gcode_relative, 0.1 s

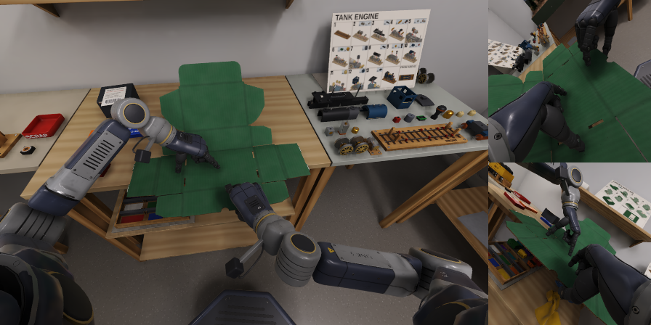R 374 49 828, 46 32 -83, 69 46 55, 30, tips 15 15 124, 15 78 126, 6 43 75, -10 40 66, -21 39 60. L 475 167 832, 1 0 -100, -22 98 0, 73, tips 11 12 122, 13 -107 123, 7 -44 74, -10 -40 66, -21 -39 59. Base. Camera 107 4 1313, 64 4 -77, 6 -100 0

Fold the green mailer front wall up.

T1 G91 G1 X2.7 Y0.3 Z10.2 A-0.2 B0.3 C0.0 S30.7
T2 G91 G1 X-0.2 Y0.4 Z0.1 A0.0 B0.0 C0.0 S70.8
T2 M100 (thumb) 1.2 -0.5 -0.3
T2 M100 (index) 1.0 0.1 0.0
